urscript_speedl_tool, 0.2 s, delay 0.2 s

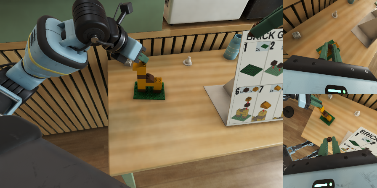R 219 110 252, -38 87 33, 66 0 75, 14. L 4 275 394, 53 73 44, 68 -5 -73, 14. Base. Camera 436, 0 76 65, 100 0 0

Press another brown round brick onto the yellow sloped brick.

speedl(in_tool([0.000, 0.000, 0.000, 0.00, 0.00, 0.00]), a=5) # right
rq_move(255) # right
speedl(in_tool([0.001, 0.004, 0.012, -0.02, -0.28, 0.00]), a=5) # left
rq_move(255) # left
set_base([0.000, 0.000, 0.00])
